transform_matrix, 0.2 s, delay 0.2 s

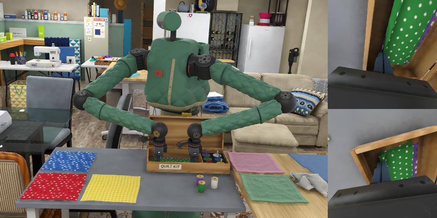R 538 163 40, -17 -8 -98, -88 -44 19, 2. L 453 332 40, -17 -8 -98, -88 -45 19, 2. Base. Camera 2055 880 836, -87 -40 -28, -43 90 5
right matrix: 0.449 -0.878 -0.166 0.538 -0.893 -0.442 -0.082 0.163 -0.002 0.185 -0.983 0.040; gripper: 0.002
left matrix: 0.453 -0.876 -0.166 0.453 -0.892 -0.445 -0.082 0.332 -0.002 0.185 -0.983 0.040; gripper: 0.002
base: 0.000 0.000 0.000

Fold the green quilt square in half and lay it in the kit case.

right matrix: 0.449 -0.889 -0.091 0.543 -0.893 -0.447 -0.046 0.165 0.000 0.102 -0.995 0.043; gripper: 0.001
left matrix: 0.452 -0.887 -0.093 0.459 -0.892 -0.451 -0.040 0.335 -0.006 0.101 -0.995 0.042; gripper: 0.001
